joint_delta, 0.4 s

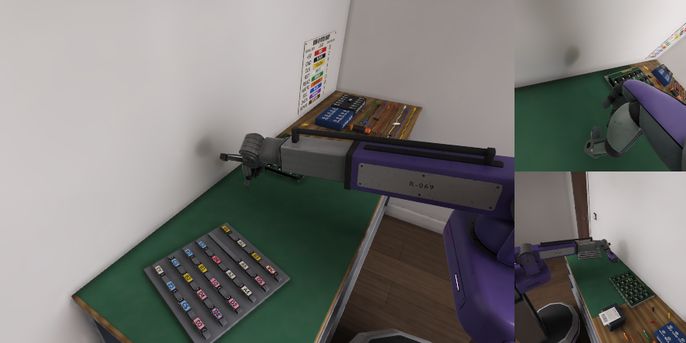R joints 7 83 149 -36 -67 77, 729 -180 44, 7 1 -100, 29 -96 1, 19, tips 17 21 105, 17 74 105, 6 36 86, -9 31 78, -19 32 70. Torso joints 674. Base. Camera 393 607 654, 30 -78 -55, -93 -37 2

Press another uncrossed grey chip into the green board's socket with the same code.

R401502499513503452500t500500500i500499500m500500500r500500500l501500501 B500500500
